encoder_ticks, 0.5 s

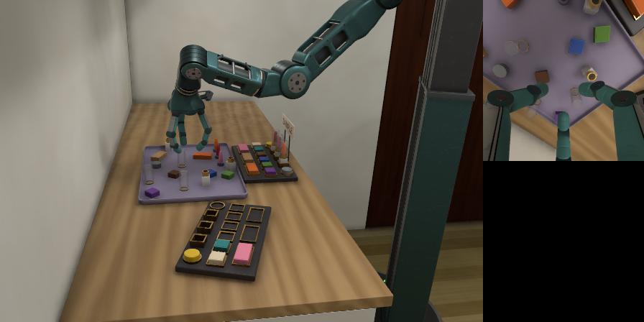R joints -38 42 67 -41 -103 -104, 534 261 112, 1 0 -100, -64 77 0, 49, tips 0 -33 153, 28 16 153, -28 16 153. Torso joints 662. Base. Camera 90 1280 510, 25 -89 -37, -96 -28 2
1620,2530,2814,1578,874,861,49,0,-33,153,28,16,153,-28,16,153,662,0,0,2048

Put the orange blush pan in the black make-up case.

1788,2497,2809,1567,796,1005,49,0,-33,153,28,16,153,-28,16,153,662,0,0,2048
